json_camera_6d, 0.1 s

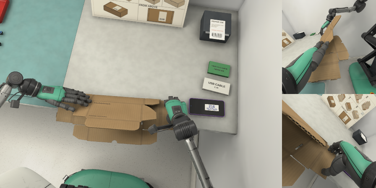R 111 84 1050, -2 33 94, -10 -94 33, 70, tips 14 4 124, 21 89 126, 4 90 126, -13 90 122, -28 90 109. L -294 72 1033, 27 69 67, -96 23 16, 31, tips 55 -104 75, 30 -146 92, 5 -154 101, -18 -145 97, -39 -121 88. Base. Camera 1829, 3 -34 -94
{"right": {"position": [0.111, 0.084, 1.050], "rotation": [-0.995, 0.088, -0.051, -0.100, -0.940, 0.327], "gripper": 0.070, "thumb": [0.014, 0.004, 0.124], "index": [0.021, 0.089, 0.126], "middle": [0.004, 0.090, 0.126], "ring": [-0.013, 0.090, 0.122], "little": [-0.028, 0.090, 0.109]}, "left": {"position": [-0.294, 0.072, 1.033], "rotation": [0.044, 0.687, -0.726, -0.961, 0.227, 0.157], "gripper": 0.031, "thumb": [0.055, -0.104, 0.075], "index": [0.030, -0.146, 0.092], "middle": [0.005, -0.154, 0.101], "ring": [-0.018, -0.145, 0.097], "little": [-0.039, -0.121, 0.088]}, "base": [0.000, 0.000, 0.000]}

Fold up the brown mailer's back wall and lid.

{"right": {"position": [0.111, 0.090, 1.063], "rotation": [-0.996, 0.076, -0.052, -0.089, -0.937, 0.337], "gripper": 0.066, "thumb": [0.022, 0.011, 0.125], "index": [0.021, 0.089, 0.126], "middle": [0.002, 0.095, 0.127], "ring": [-0.013, 0.091, 0.122], "little": [-0.028, 0.092, 0.108]}, "left": {"position": [-0.282, 0.078, 1.047], "rotation": [0.117, 0.743, -0.659, -0.975, 0.212, 0.066], "gripper": 0.030, "thumb": [0.055, -0.104, 0.075], "index": [0.028, -0.144, 0.095], "middle": [0.004, -0.154, 0.102], "ring": [-0.018, -0.145, 0.097], "little": [-0.040, -0.123, 0.085]}, "base": [0.000, 0.000, 0.000]}
